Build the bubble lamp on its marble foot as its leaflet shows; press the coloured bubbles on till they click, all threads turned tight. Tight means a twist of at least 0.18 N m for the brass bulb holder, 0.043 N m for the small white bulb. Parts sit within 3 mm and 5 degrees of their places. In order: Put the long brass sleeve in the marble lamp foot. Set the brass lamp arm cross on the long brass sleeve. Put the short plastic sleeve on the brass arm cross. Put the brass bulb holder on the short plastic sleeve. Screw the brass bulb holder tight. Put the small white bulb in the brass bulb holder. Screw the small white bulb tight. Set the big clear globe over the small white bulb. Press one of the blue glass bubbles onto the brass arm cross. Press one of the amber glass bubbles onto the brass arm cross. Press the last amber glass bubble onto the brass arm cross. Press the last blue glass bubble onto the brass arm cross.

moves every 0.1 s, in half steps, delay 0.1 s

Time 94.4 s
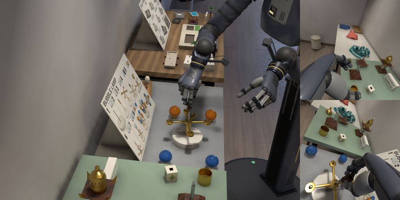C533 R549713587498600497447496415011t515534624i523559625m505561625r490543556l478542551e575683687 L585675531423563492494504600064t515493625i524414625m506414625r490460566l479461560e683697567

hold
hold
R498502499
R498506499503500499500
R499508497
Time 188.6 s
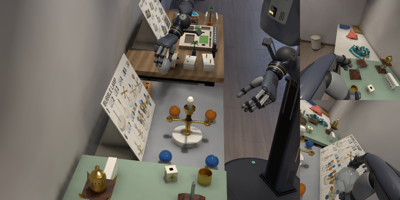C533 R524701645478593469447462424060t515506625i524581625m506582625r490543556l478542551e559624745 L585675532423563492494504600064t515493625i524414625m506414625r490460566l479461560e683697567

R559472424498474499500e473480449
R558474423498472499500
R554476418500472500500
R545478412500474500500
R537482410500474500500
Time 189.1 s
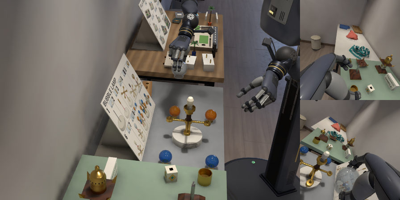C533 R539695625486593465466462414060t515506625i524581625m506582625r490543556l478542551e551618730 L585675532423563492494504600064t515493625i524414625m506414625r490460566l479461560e683697567

R528486406500474500500
R519490402500476500500
R512494405498478499500
R508498414498480499500
R507512442500486500500
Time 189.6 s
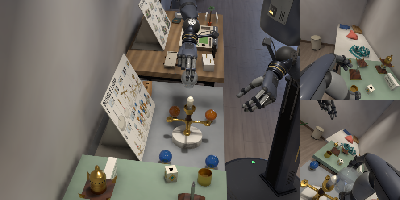C533 R547691597496593463490463408060t515506625i524581625m506582625r490543556l478542551e546615706 L585675531423563492494504600064t515493625i524414625m506414625r490460566l479461560e683697567

R503522473
R502518494
hold
hold
hold
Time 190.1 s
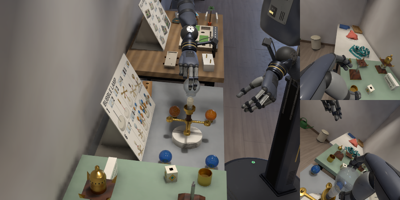C533 R548694588498593463495463407060t515506625i524581625m506582625r490543556l478542551e546619697 L584675532423563492494504600064t515493625i524414625m506414625r490460566l479461560e683697567

R501516498
R501534496
R499542497
R500544500
R501540503
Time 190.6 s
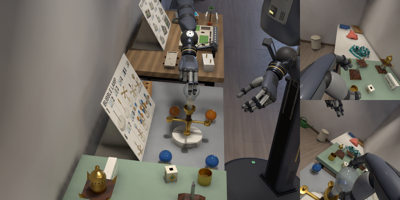C533 R548700588498593463495463407060t515506625i524581625m506582625r490543556l478542551e546625697 L585675531423563492494504600064t515493625i524414625m506414625r490460566l479461560e683697567

R502530501
R500516500
hold
hold
hold
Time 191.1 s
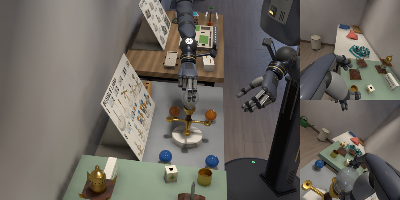C533 R548707588498593463495462407060t515506625i524581625m506582625r490543556l478542551e547632697 L585675531423563492494504600064t515493625i524414625m506414625r490460566l479461560e683697567

R500500500
R500506500
R500510500499498502500
R500510500
R499510502500500500500
R502510501
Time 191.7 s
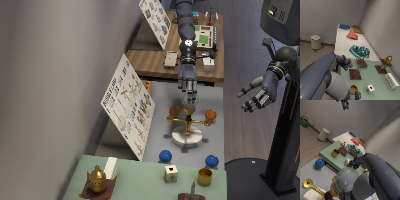C533 R548709588498593462496462408060t515506625i524581625m506582625r490543556l478542551e547634697 L585675531423563492494504600064t515493625i524414625m506414625r490460566l479461560e683697567

R502508501
R500504500
hold
hold
Rt501513500i500494500m499494499 L491508503497506498500
Rt500505500i500498500m500497500 L481518507491514496500
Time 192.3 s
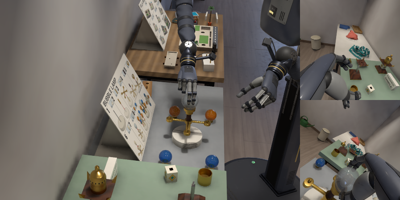C533 R548711588498593462496462408060t515506625i524581625m506582625r490543556l478542551e547635697 L585675531423563492494504600064t515493625i524414625m506414625r490460566l479461560e683697567

Rt500499500i500501500m500501500 L473526509486520493500
R502496501t500498500i500502500m500502500 L467532510484524492500
R501478506t500497500i500503500m500503500 L463536512482526491500
R500460514500502500500t500497500i500504500m500504500 L462538514482528491500
R494450539500512500500t500491500i500512500m500512500r500498504l500498502e494444532 L462538514481528492500e509482468
